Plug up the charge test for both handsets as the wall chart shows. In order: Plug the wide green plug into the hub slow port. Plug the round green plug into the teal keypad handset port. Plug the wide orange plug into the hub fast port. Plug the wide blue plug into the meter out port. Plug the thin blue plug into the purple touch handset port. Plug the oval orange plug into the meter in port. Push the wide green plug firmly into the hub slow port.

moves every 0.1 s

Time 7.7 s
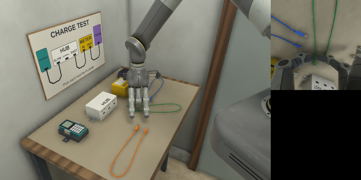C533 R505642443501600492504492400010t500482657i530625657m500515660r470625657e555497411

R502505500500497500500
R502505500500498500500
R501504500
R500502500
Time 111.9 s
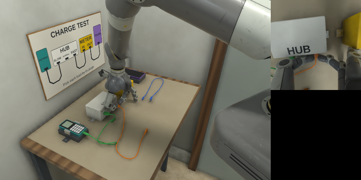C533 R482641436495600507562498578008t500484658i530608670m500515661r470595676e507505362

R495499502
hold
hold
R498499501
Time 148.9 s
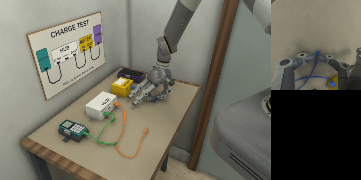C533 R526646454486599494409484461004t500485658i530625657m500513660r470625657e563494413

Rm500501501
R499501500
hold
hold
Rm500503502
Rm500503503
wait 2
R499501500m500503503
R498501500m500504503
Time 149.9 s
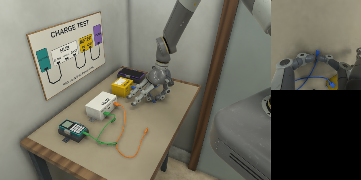C533 R525646454485599494409484461004t500485658i530625657m500512660r470625657e562494413

R496501499
R495502498500500499500
R495504497502500495500
R497505498504500491500m500501501
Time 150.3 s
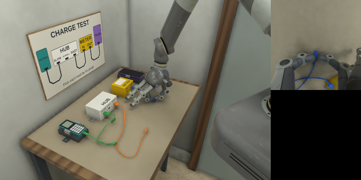C533 R524647453489599495409487461007t500485658i530625657m500515662r470625657e558495411

R497502499503500493500m500498498
hold
Rm500498499
hold
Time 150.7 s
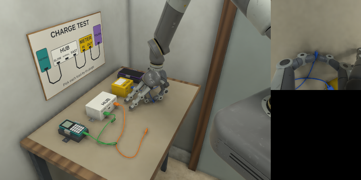C533 R523647453495600497408494461005t500486657i530625657m500513660r470625657e552495408

Rt500503501m500495500
Rt500499500m500499499
Rt500502499i500498503m500495497r500498502
Rt500503498i500497503m500494496r500497503
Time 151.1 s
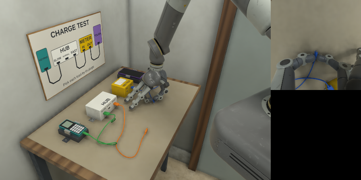C533 R523647453495600497408494461003t500486657i530624657m500512660r470625657e552495408

Rt500504498i500495504r500496504
R500499500t500505498i500493506m500494497r500496503
R500496500i500493506r500497503
R500492501i500494504m500493497r500498501
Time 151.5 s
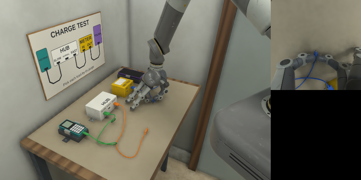C533 R523647453495600497408494461001t500486657i530618663m500511659r470618663e552494408

R500489501t500506497i500495503m500492497
R500490500i500497502m500492496r500499500
R500492500t500507496i500498502m500491496r500495504
R500495500i500498502m500490495r500494505
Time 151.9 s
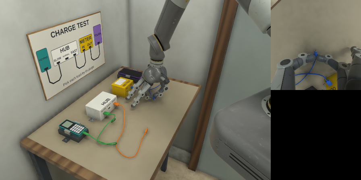C533 R523642453495600497408494461000t500487658i530613666m500510659r470617663e553491407

hold
Rt500508495i500497502m500489494
hold
R500501500t500510494i500497502m500487493
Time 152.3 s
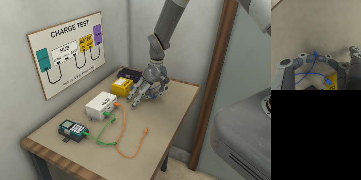C533 R523642453495600497408494461000t500487658i530610668m500510659r470612668e553491406

R500506500
R500511500i500497502m500486493
R500512500t500511493
R500509500t500508495m500489495
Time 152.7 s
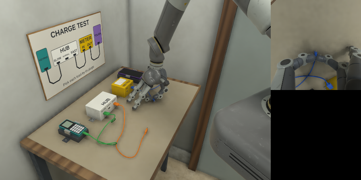C533 R523645453495600497408494461000t500487658i530608669m500510659r470612668e552494408

R500505500t500503498i500501500m500496498
Rt500499500i500501499m500501500
Rt500498500
Rt500499500i500502499
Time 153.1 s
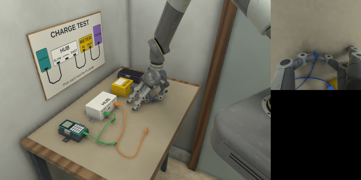C533 R523647453494600497408494461002t500486658i530609669m500511660r470612668e552495409

R500496499i500500499
R500491500
R498488505i500501499
R497488508i500506495m500501500r500506496
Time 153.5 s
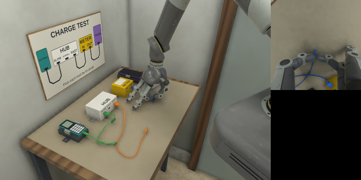C533 R523644454495600497408494461002t500485658i530605672m500511659r470611668e553493407

R497493506i500518486r500509493
R499498502i500516488r500510492
Rr500508493
Ri500508493r500505495
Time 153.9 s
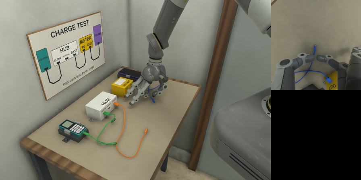C533 R522642456495600497408494461003t500485658i530620661m500512660r470621660e553492407

Ri500504496r500503497
Ri500503497m500501501r500502498
hold
hold
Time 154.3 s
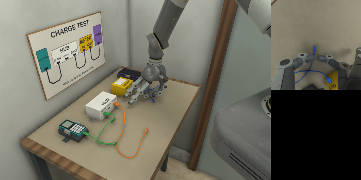C533 R522642456495600497408494461004t500485658i530624657m500512660r470624657e553492407

R499502496501501497500
R497504493502501495500
R495505492503502495500
R496505493502502495500
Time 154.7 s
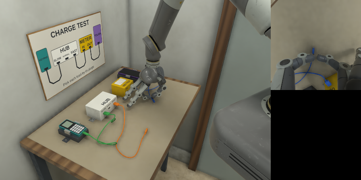C533 R521643453500600500407500463004t500485658i530624657m500513660r470624657e546493404

R498505496501501497500
R499504499
R502502501
R504502502
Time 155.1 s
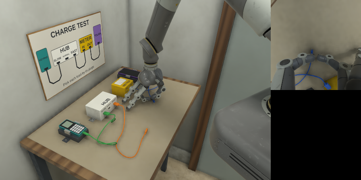C533 R521645453503600501407503463004t500486657i530624657m500513660r470624657e543494403

R506503502e499502500
R506503502t500499501e499502500
R506504502t500498502e502502503
R506505502e503502504
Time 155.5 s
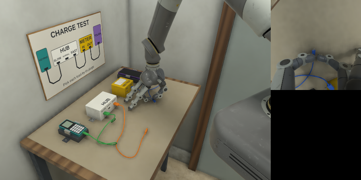C533 R523645454503600501407503463003t500486657i530624657m500513660r470624657e544494403

Re502502503
hold
hold
Rt500498502
hold
Rt500497503
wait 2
R501501500
R502501500t500497503
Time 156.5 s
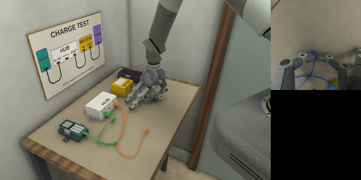C533 R524646454503600501407503463003t500486657i530624657m500513660r470624657e544494404

R504502501
R506503502
R506504502498500505500
R504505501496500510500t500496504
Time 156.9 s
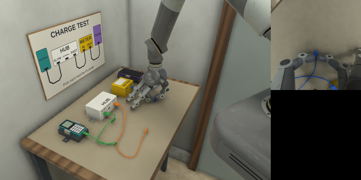C533 R525646454502600500407502463003t500486657i530624657m500513660r470624657e548494406

hold
R501501501499500503500t500499501
hold
hold
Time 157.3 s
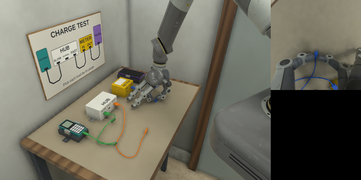C533 R526647455494600497407493463006t500484659i530624657m500513661r470624657e554494409

Rt500501500
hold
hold
Rt500502500m500497500
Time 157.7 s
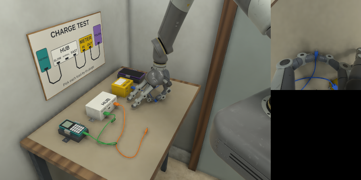C533 R526647455493600497407493463005t500485658i530624657m500513660r470624657e554494409

Rt500505500m500494500
Rm500499500
Rt500503498i500499501m500495497r500499501
Ri500496503m500495496r500497503
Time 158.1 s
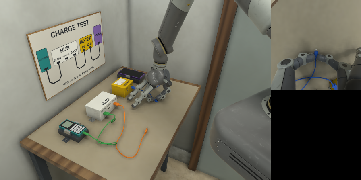C533 R527647455493600497407493464003t500486659i530624657m500513661r470624657e554494409

Ri500495505m500494496r500496504
Ri500494505m500494496r500495505
R499499500
R499496500t500504498i500496503m500493496r500498502
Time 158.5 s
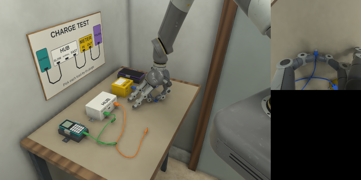C533 R526647455493600497407493463003t500486658i530618662m500512660r470620661e554494409

R500492500i500496503m500492496
R500489500
R500489500t500505497i500496503m500491495r500499500
R500492500i500497502m500490494r500499501
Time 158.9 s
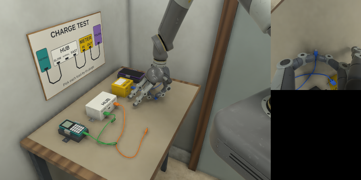C533 R526643455493600497407493463003t500486658i530615665m500512660r470618663e555491408

R500495500
Rt500506496i500497502m500488493r500495503
Rt500507496r500498501
Ri500497502m500487492r500499501
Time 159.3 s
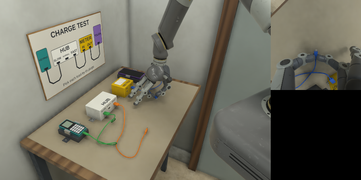C533 R526642455493600497407493463002t500486658i530611667m500512660r470614665e555490407

Rt500508495m500486491r500495503
R503495502500501500500
R505488504500502500500t500509495i500497501m500485491r500497502
R506486509500511500500i500497502m500484490r500496502
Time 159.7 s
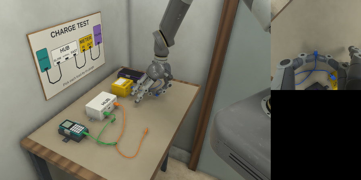C533 R528638456493600497406493467002t500486658i530608669m500511660r470611668e556489406

R506488513500522499500
R505492516500528499500t500510493i500498501m500483489r500495503
R504495515500530500500
R503496515500530500500t500511493i500497501m500482489r500497502
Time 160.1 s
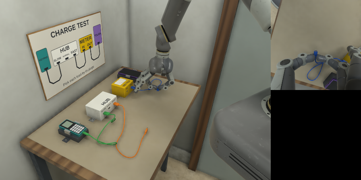C533 R530635463493600500401493510002t500486658i530606670m500511660r470606670e554488405

R502497515500530499500
R501499514500530499500t500512492i500498502m500481487r500497502
R501499515500531499500
R502499515500531499500t500513491i500497502m500480486r500497501e483510497
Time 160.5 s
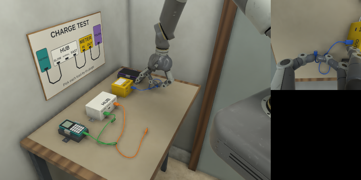C533 R531634470495600503416495555002t500486658i530604672m500511660r470603672e548491403

R501499515500530500500e483511497
R500500515500530500500t500514491i500497501m500478485r500497501
R500501515500530499500
R499501515500530499500t500515490i500498501m500477484r500498501
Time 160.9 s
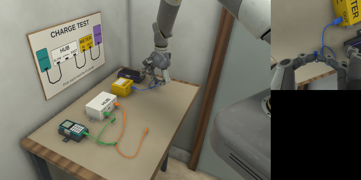C533 R531634476498600504451496587002t500486658i530600673m500511660r470600673e541496402

R498501516500530500500
R498502517500530500500i500497502m500476483r500497502
R498503517500530500500
R496503518500530500500t500516489i500497501m500475482r500497502
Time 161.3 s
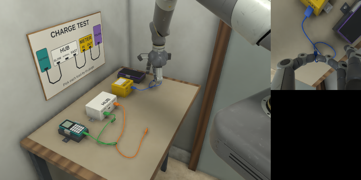C533 R530635484500600503496496600002t500486658i530598675m500511660r470598675e535504403

R494503519500531500500
R493505522500531500500i500498501r500497501
R490507525500530500500
R485508525500522500500
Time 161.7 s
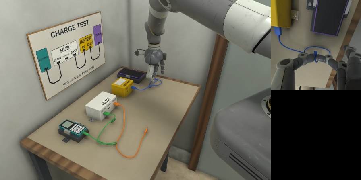C533 R526638494502600502541497591002t500486658i530596676m500511660r470595676e531517406

R482509523501512500500
R484508517501505501500
R488506509
R494503504
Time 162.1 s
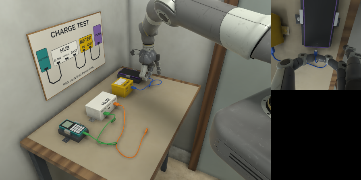C533 R520641500502600502547497588002t500486658i530596676m500511660r470594676e532528410

R498500501501500500500
hold
hold
hold
hold
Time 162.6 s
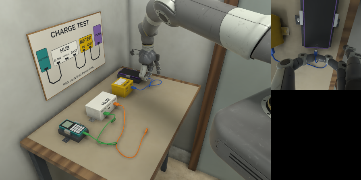C533 R519641500502600503548497588002t500486658i530596676m500511660r470594676e532529410

R500500500
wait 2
R498499502499501501500
R497498504
R498499503499500500500
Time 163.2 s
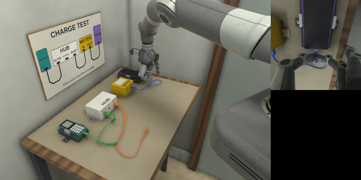C533 R519640501501600502548498588002t500486658i530596676m500511660r470594676e533530411

R498500502
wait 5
R498499500
hold
R498498500
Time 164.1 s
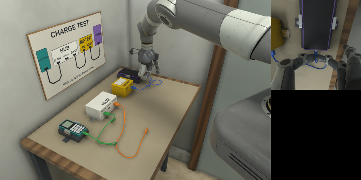C533 R518640501501600501548498588002t500486658i530596676m500511660r470594676e533531412

R497498501
hold
R497499501
R496499502
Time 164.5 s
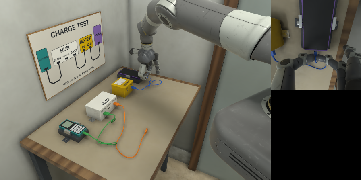C533 R518640502501600501548498588002t500486658i530596676m500511660r470594676e533531412

R495498502
R494498502
R493499502
R493499503
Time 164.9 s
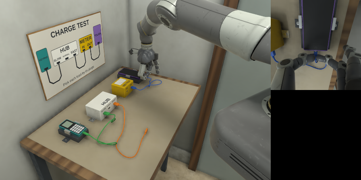C533 R518640502502600501548498588002t500486658i530596676m500511660r470594676e533532412

R492498503
R491498504
R490499504
R492499503
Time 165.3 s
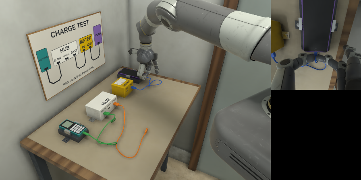C533 R517640502501600501548498588002t500486658i530596676m500511660r470594676e534533412

R492498503
hold
hold
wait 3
R495499501
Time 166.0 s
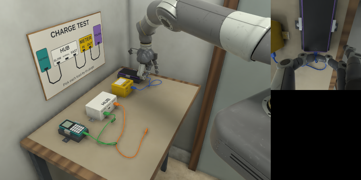C533 R517640502501600501548498588002t500486658i530596676m500511660r470594676e534533412

R498499500t500513492i500499500m500480487
Rt500504497m500493496
R498499500t500499500i500501500m500501500
Rt500497500i500501500m500502500
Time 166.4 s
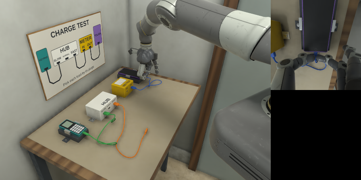C533 R517640502501600501548498588002t500486658i530595676m500511660r470594676e533532412

Rt500497500m500503500
Rt500497500
Ri500505497m500502500r500506497
Rt500500499i500516491r500517491
